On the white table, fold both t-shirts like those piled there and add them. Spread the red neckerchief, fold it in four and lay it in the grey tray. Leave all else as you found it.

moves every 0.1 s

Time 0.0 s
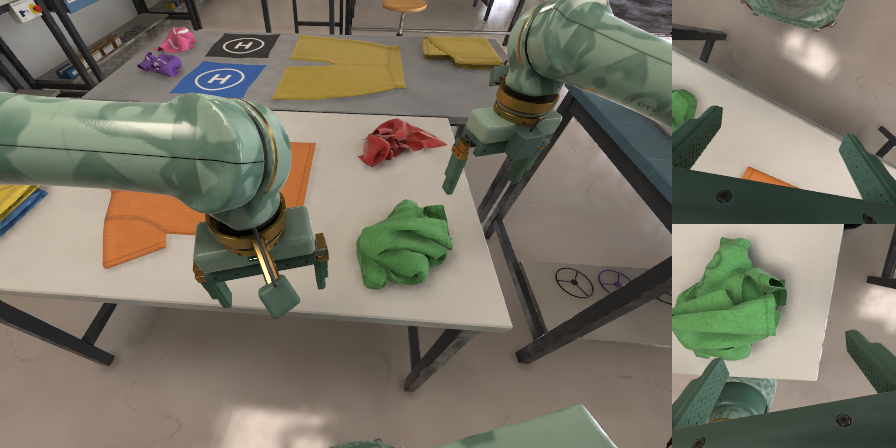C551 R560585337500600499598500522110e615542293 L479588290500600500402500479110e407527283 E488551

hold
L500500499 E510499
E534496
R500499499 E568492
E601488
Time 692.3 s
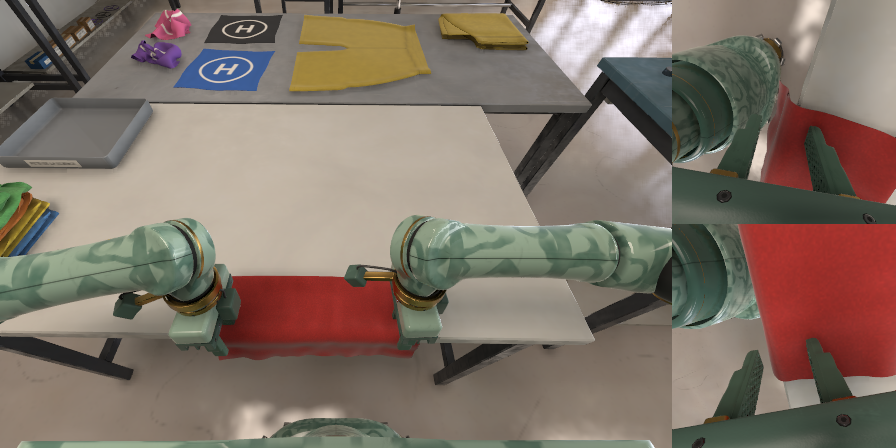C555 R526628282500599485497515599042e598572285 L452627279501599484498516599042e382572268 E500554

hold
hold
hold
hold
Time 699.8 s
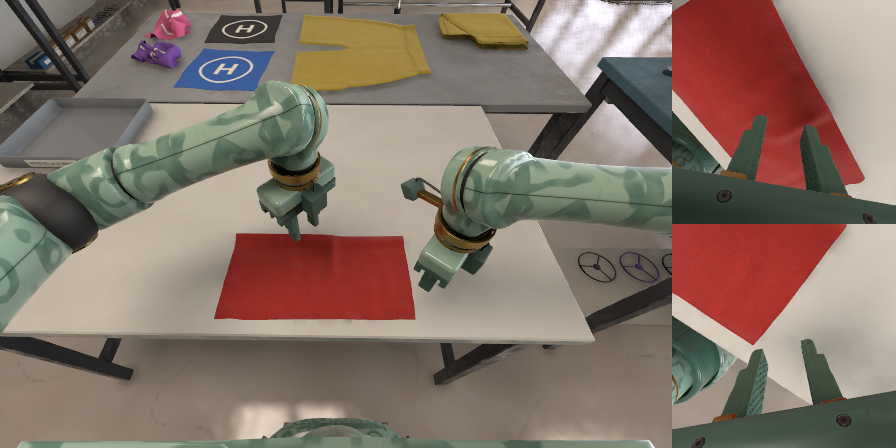C555 R538611299500600499565500576033e609554285 L486605320499600500571501570033e419565297 E500554

R499500495500515500500 L526500507500516499500e528507502
R498500494500514500500 L525501505500515500500e528508501
R497501494500514500497 L525502505501515500497
R497501495500514500500 L526502506501515499500
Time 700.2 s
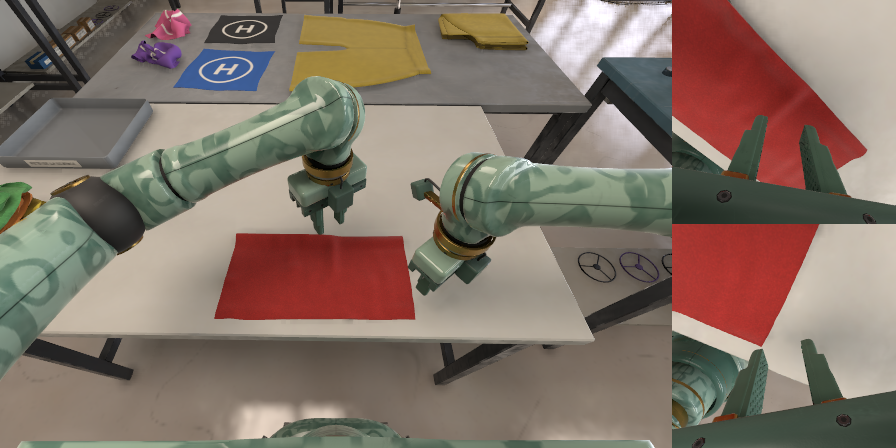C555 R538612297500600500580500560030e609553285 L497606323499600499585501552030e431567298 E500554

R497501495500514500500 L525502506500515499500
R496501495500514500500 L524502505500515500500
R496501496500513500500 L524502504501515500500
R496501496500513500500 L523502504501515499500
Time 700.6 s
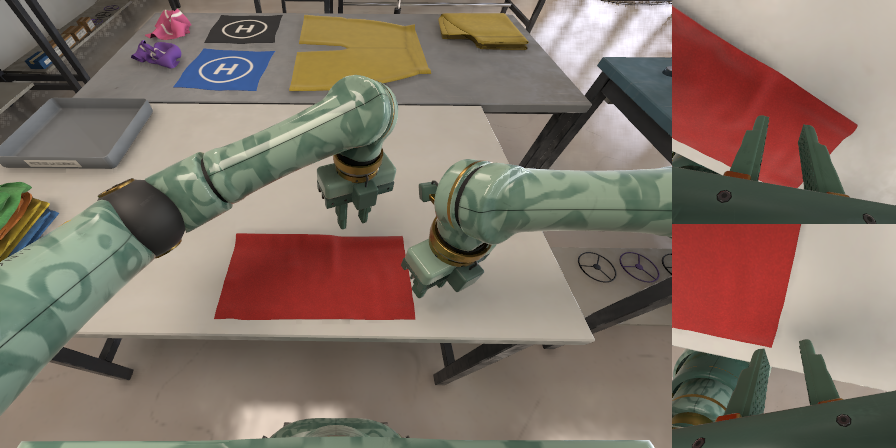C555 R536612295500600500590500543030e607552286 L507607325499600499595501532030e443568298 E500554

R495502496500513501500 L522503504501514499500
R495502497500512501500 L521505503501511500500
R495503498499512500500 L521507502500508500500
R495505498500512500500 L520510501500507499500
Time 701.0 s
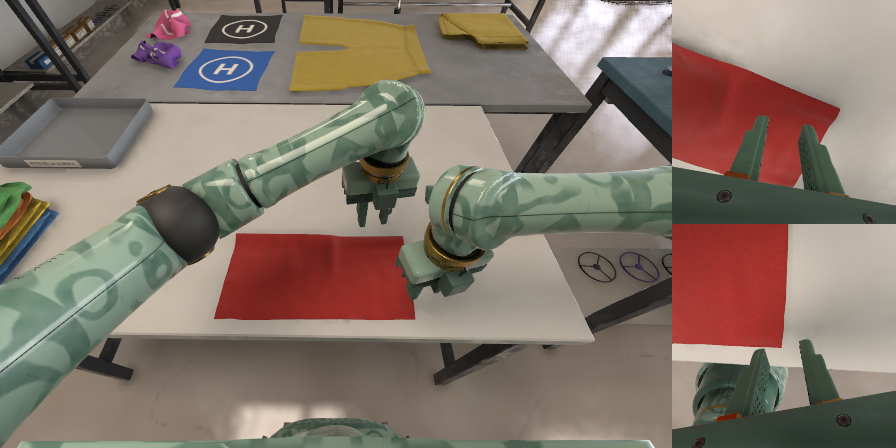C555 R534613294500600499597500525030e606552288 L517609327499600499599501515030e453569296 E500554

R494508498500511500500 L519513500501506499500
R493510498500510500500 L518515499501506500500
R493511499500510500500 L518517498501506500500
R493511499500510500500 L517517498501505499500
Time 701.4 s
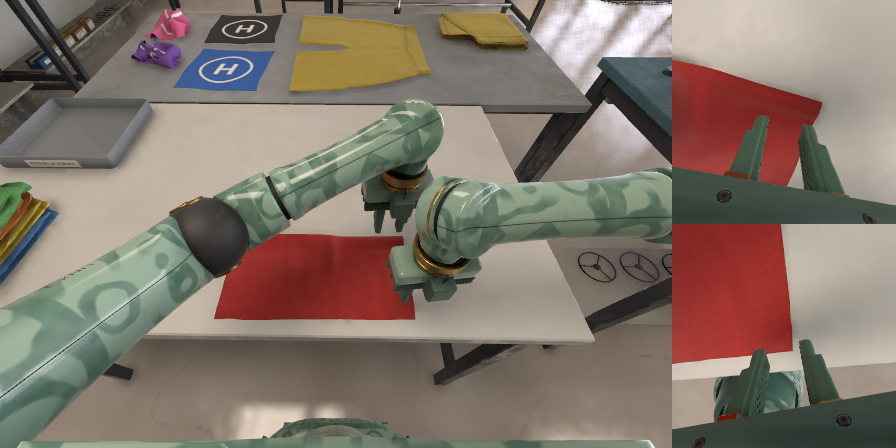C555 R532617294500600499600500510030e603555289 L524616327499600499600501506030e462571293 E500554

R493511498500509500500 L515515498501504499500
R495507499 L509509498500503500500
hold
hold
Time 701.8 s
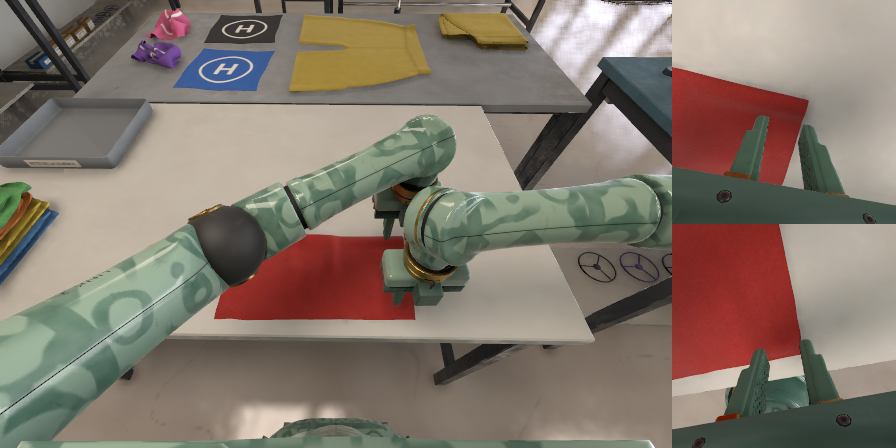C555 R530620293500600499600500502030e601557290 L529620326499600499600501501030e467571291 E500554

R500499499
R500500499500501500497 L500500500
R500503499 L500503500
R499505500 L500506500501500499497
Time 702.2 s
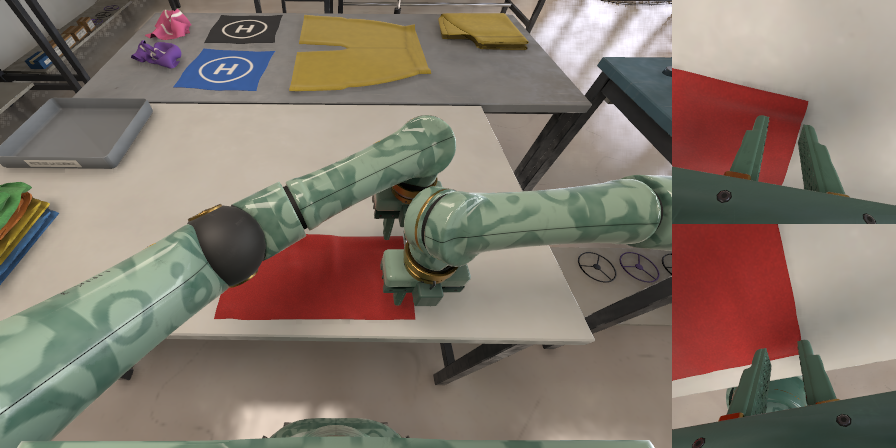C555 R530621293500600499600500501027e601557290 L529620326500600499600500501030e466571291 E500554

R498507499501500501500e500509497 L500508500
R498508499e500510496 L500508501
R499509499e499509497 L500508500
R498508499 L500508500
